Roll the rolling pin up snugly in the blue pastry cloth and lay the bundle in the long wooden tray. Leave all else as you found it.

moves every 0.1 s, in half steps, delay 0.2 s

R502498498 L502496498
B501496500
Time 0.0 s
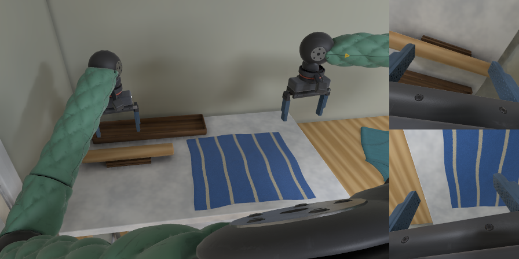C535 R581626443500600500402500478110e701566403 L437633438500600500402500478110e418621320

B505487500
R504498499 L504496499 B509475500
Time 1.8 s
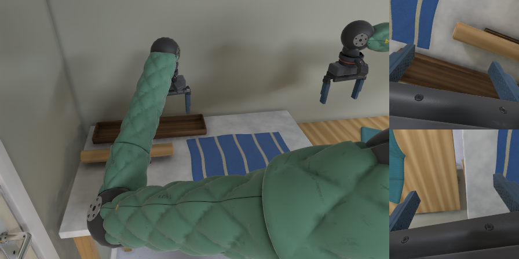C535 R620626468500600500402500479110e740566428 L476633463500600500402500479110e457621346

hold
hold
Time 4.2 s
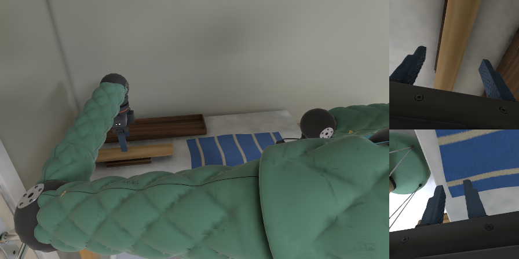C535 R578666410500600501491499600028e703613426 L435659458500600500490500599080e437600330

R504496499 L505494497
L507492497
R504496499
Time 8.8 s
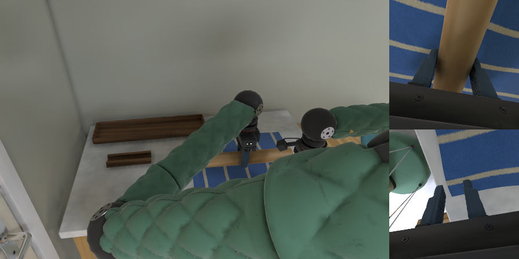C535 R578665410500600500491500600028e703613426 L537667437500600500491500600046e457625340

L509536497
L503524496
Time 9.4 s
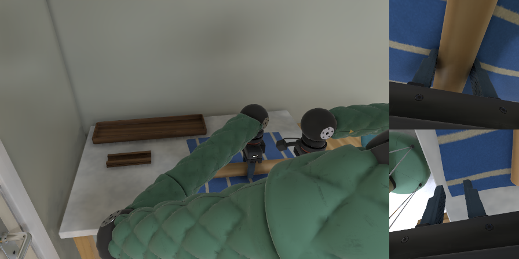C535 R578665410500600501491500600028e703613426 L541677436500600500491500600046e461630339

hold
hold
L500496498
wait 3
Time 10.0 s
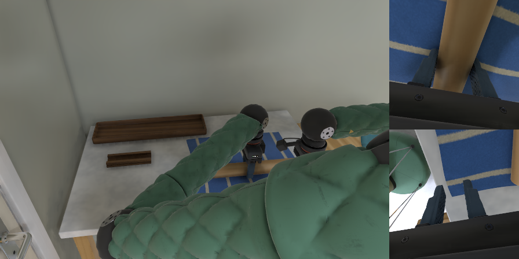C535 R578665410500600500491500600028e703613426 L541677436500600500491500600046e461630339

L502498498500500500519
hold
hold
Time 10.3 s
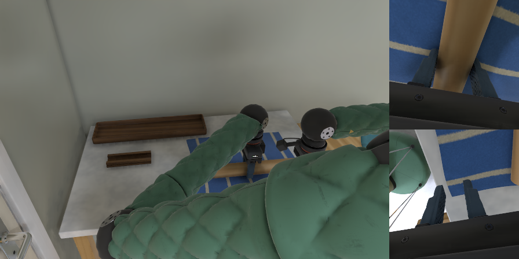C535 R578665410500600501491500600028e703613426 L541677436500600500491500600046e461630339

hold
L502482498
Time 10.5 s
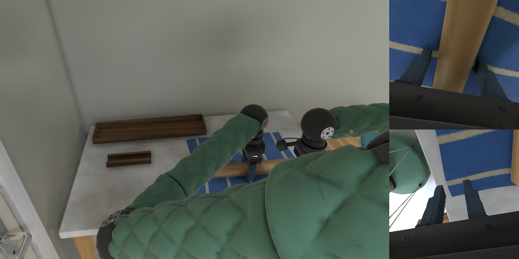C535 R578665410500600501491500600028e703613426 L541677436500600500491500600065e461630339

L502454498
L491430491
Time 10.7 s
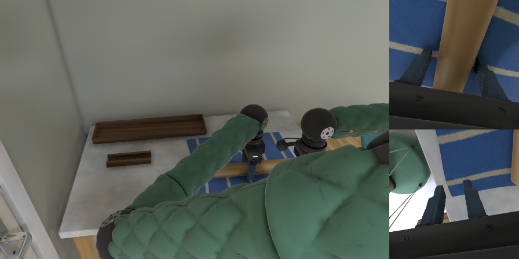C535 R578665410500600501491500600028e703613426 L541677436500600500491500600065e461630339

L474420475
L453438454500500500464
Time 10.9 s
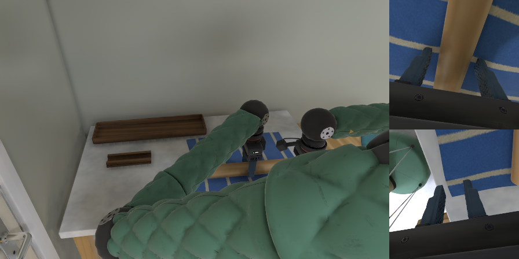C535 R578665410500600500491500600028e703613426 L541671436500600500491500600065e460629340

L431470436
R501504496 L421498426
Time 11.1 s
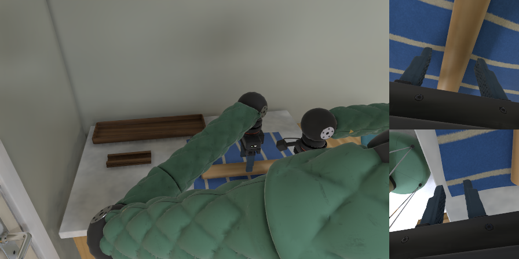C535 R578665410500600500491500600028e703613426 L537663433500600501491499600065e457626339

R498518498 L415504424
R498530498 L421506424
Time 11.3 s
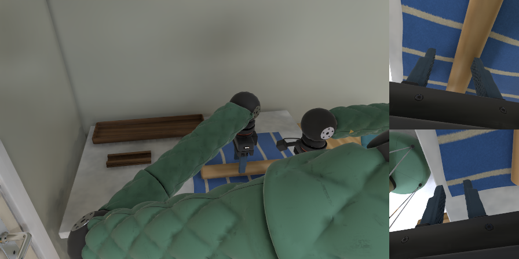C535 R578665410500600501491500600028e703613426 L529662426500600501491499600043e451622332

R498534498 L427512427
R500534498 L440524434
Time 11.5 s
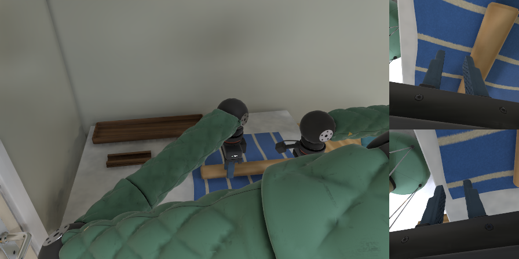C535 R578668409500600500491500600028e702614426 L521662418500600501491499600029e444618322

R500530498 L468544446
R500526498 L488556462
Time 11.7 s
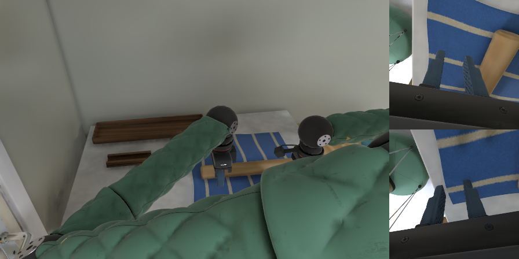C535 R577672409500600500491500600028e702615425 L513664411500600501491499600029e438612312

R500520498 L500554476
R502516498 L502544486
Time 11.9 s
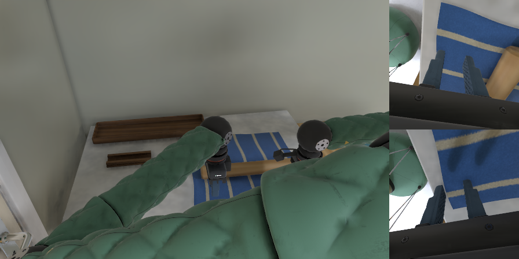C535 R577675409500600500491500600028e702616424 L510669406501600501491500600029e435610305

R502512498 L503532494
R502508498 L503520496
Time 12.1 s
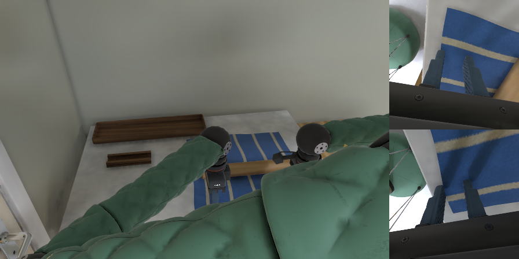C535 R577677409500600500491500600028e702617423 L510675404501600500491500600029e435611303

hold
hold
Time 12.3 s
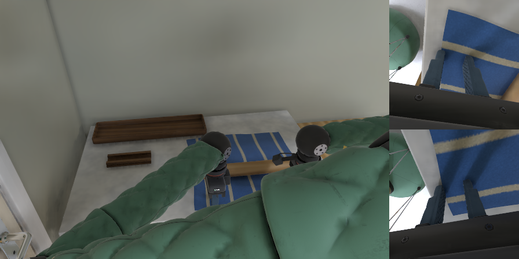C535 R577678409500600500491500600028e702618423 L510678404500600500491500600029e436612302

hold
R503502505500502500490 L504502503500500500490
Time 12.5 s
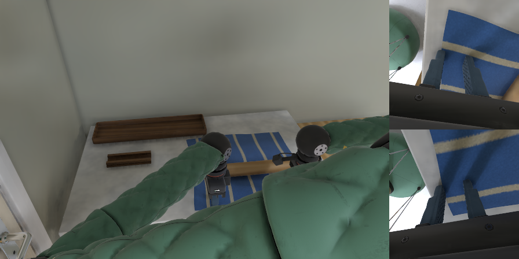C535 R577678409500600500491500600028e702618423 L510678404500600501491500600028e436612302

R503500509500502500490 L505502509500500500490
R502500511500500500490 L504502511500500500490
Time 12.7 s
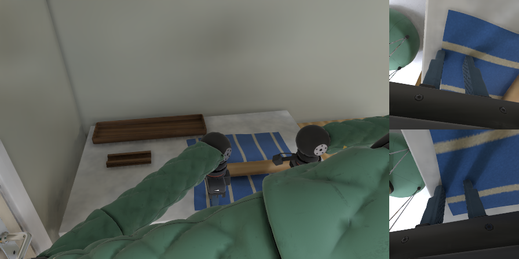C535 R577678409500600500491500600028e702618423 L510678404500600500491500600028e436612302

R502500511500500500491 L502502511500500500491
R503500509500500500491 L501502508500500500491
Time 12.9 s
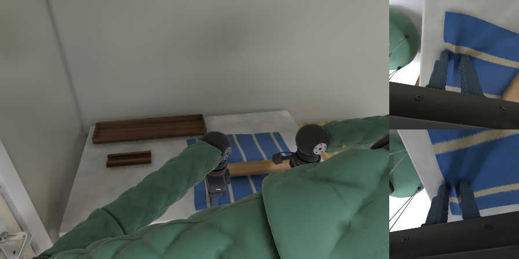C535 R577678410500600500492500600018e702618423 L510678405500600500491500600018e436612302

R503500507500500500492 L501502506500500500491
R502500502502500500495 L502502502502500500495
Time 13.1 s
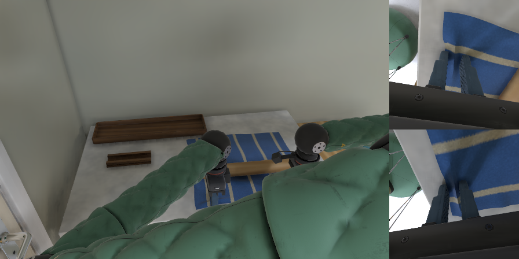C535 R577678412500600500492500600008e702618423 L510678406501600500491500600018e437613303

R502498500 L502498500502500500495
R502484502 L502484502
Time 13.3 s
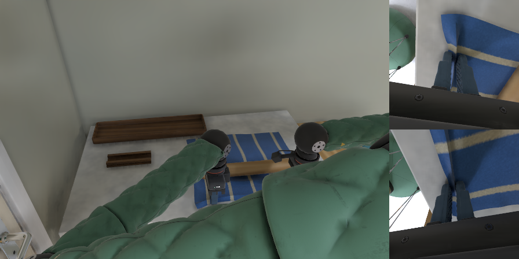C535 R577678412500600500491500600008e702617423 L510678406501600500491500600010e437613304

R501468504 L501468504
R501470504 L501470504
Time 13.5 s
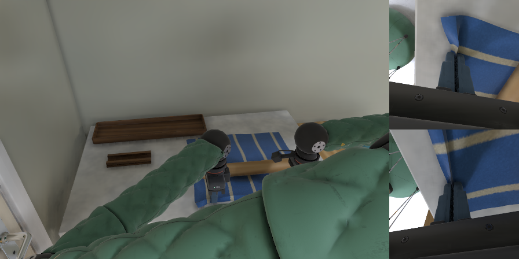C535 R577678412500600500491500600002e702617423 L510678407501600500491500600003e437613304

hold
hold
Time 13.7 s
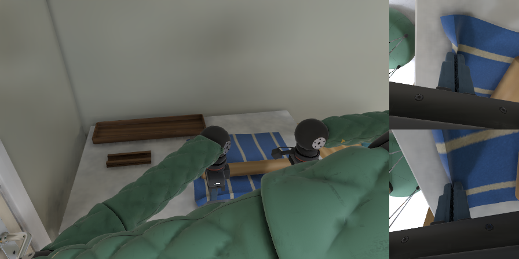C535 R577675413500600500491500600002e702616424 L510675408501600500491500600003e437612304

hold
R501474516 L501474516
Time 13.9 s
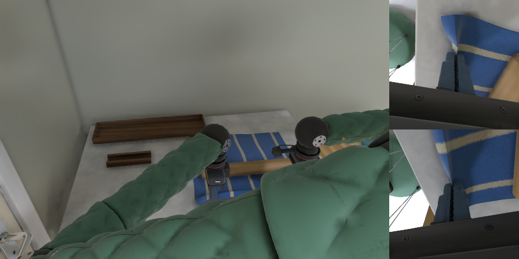C535 R577674413500600500491500600002e702615424 L510674408501600500491500600003e436612305

R500450536 L498450536
R497438554 L497438554
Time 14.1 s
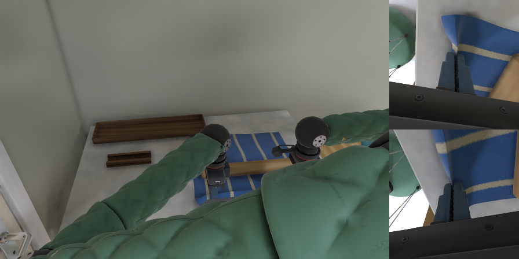C535 R577674413500600500491500600002e702615424 L510674408501600500491500600003e436612305

R496440564 L496440564
R494450576 L496450574
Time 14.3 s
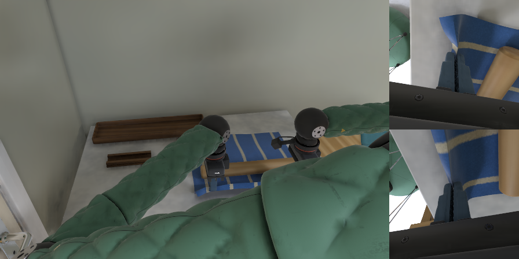C535 R577668418500600501492499600002e702613426 L509668413501600500491500600003e437611308

R495466582 L493464582500500502500
R495490584 L495488584
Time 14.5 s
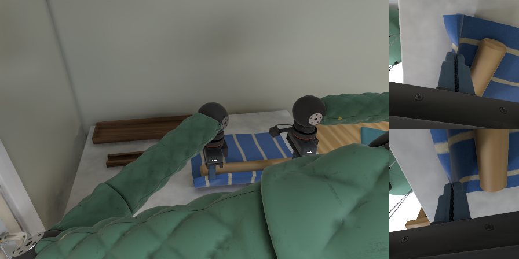C535 R576662425500600500491500600002e702609429 L509662420501600500491500600003e438611313

R495510582 L495508582
R495524568 L495524568
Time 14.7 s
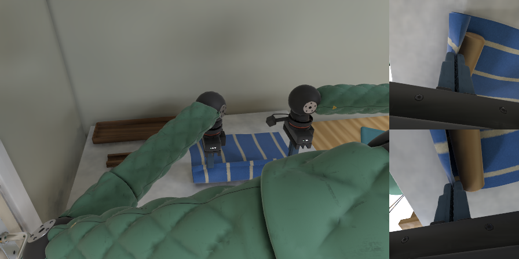C535 R575659435500600500492500600002e701605431 L508660429500600500491500600003e440612320

R498530550 L496532550
R500534528 L500534528
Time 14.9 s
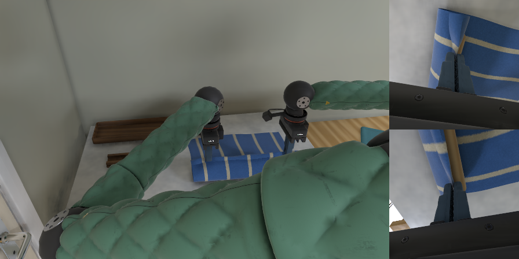C535 R574661443501600500492500600002e700604432 L507662438500600500491500600003e443614327

R501532508 L501530508
R503520482 L503518482
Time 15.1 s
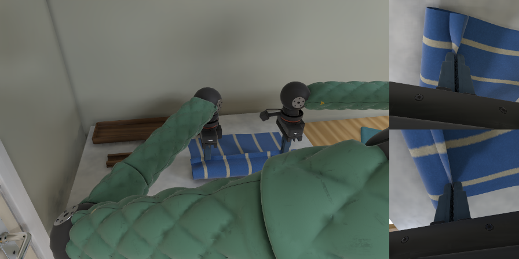C535 R574665448501600500492500600002e699604432 L507666442500600499491501600003e446615331

R506504462 L506504462
R507500446 L507498446
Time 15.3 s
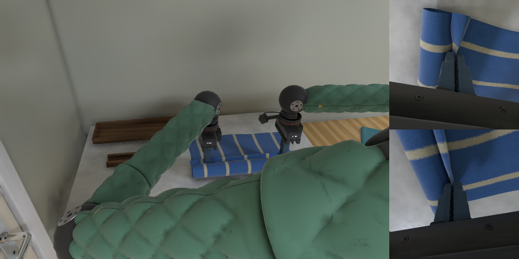C535 R574669449501600500492500600002e699605431 L507669443500600500491500600002e447617331

R508500438 L508500440
R508500440 L507500442
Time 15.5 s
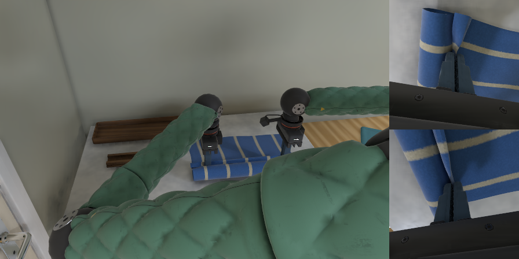C535 R574669444500600501492499600002e700606431 L507669438500600500491500600002e446617329

R506500448 L506500448
R507500459 L507500459
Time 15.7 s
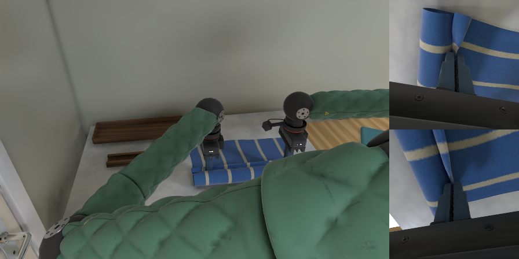C535 R575669438500600501491499600002e701607430 L508669432500600500491500600002e444616324

R505498470 L505496470
R505482483 L503482482
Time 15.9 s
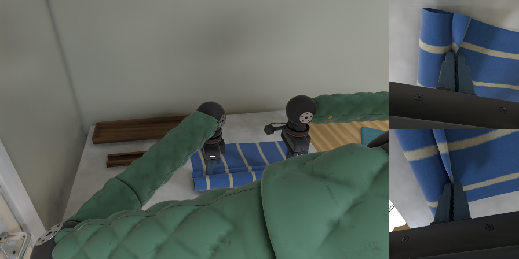C535 R575669433500600501491499600002e701608429 L508669427500600500491500600002e442615320

R503468494498500502526 L503468494500500500526
R502472500 L502472500
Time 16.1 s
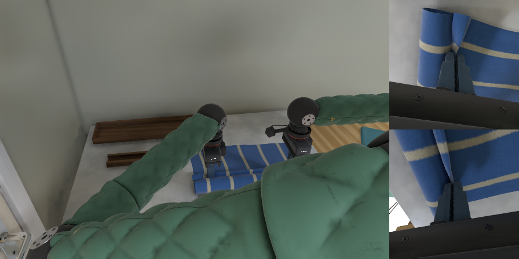C535 R576668431500600501491499600002e702609428 L508669425500600500491500600002e441615318

R502488500500500500500
L503496496
